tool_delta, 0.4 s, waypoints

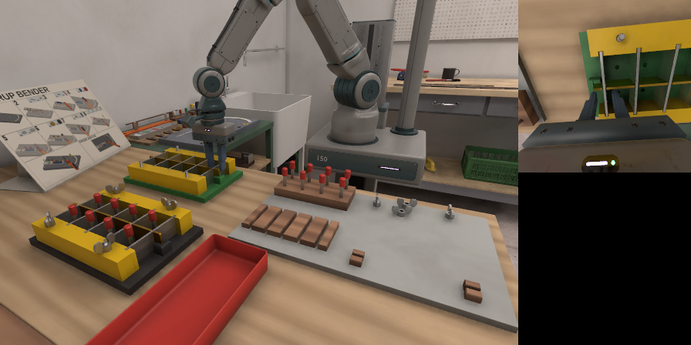R -128 309 768, 0 100 0, -88 0 47, 27. Base. Camera 371, -1 40 92, 100 3 0

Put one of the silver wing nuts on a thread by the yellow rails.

R494440452499500501500 B500500500
